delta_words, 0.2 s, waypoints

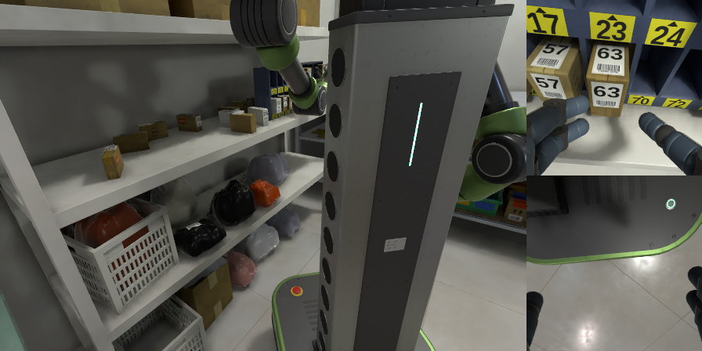R 449 669 686, 0 100 0, -12 0 99, 126, tips 0 -75 146, 12 74 147, -12 74 147. L 214 204 1405, -65 57 51, 62 0 79, 44, tips 0 31 145, 12 -31 146, -12 -30 147. Base. Camera 1114, -2 41 91, 100 6 0

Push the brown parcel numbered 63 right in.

R right 0 L right 5 down 4 away 16 open 1t500500500i500500500m500500500 B500500500
